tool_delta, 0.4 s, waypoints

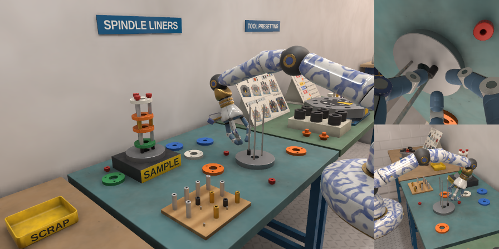R 202 395 1048, 31 88 -36, 36 24 90, 26, tips 0 -21 147, 18 11 146, -18 11 147. Base. Camera 1289, -1 29 96, 100 4 0

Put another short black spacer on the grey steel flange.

R540408494491510452499t500501500i500500500m500500500 B500500500
